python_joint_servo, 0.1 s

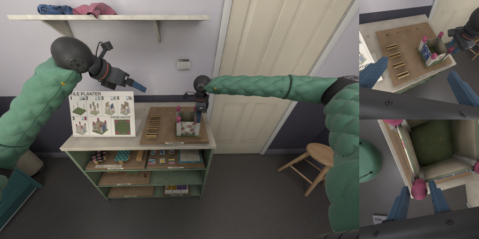R joints 96 53 -99 113 -89 84 -15, 719 -243 170, 0 0 -100, 97 -26 0, 36. L joints 64 39 -38 130 -112 88 30, 676 76 411, 53 -53 -66, -69 -72 2, 110. Torso joints 698. Base. Camera 149 -18 621, 78 -15 -61, -19 -98 0
right.servo_j([1.681, 0.927, -1.734, 1.973, -1.549, 1.468, -0.271])
right.gripper.move(0.036)
left.servo_j([1.115, 0.672, -0.655, 2.263, -1.959, 1.544, 0.528])
left.gripper.move(0.110)
torso.move(0.698)
base.move(0.000, 0.000, 0.000)

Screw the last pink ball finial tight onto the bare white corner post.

right.servo_j([1.688, 0.924, -1.740, 1.971, -1.542, 1.467, -0.737])
left.servo_j([1.118, 0.672, -0.654, 2.262, -1.957, 1.546, 0.528])
torso.move(0.697)
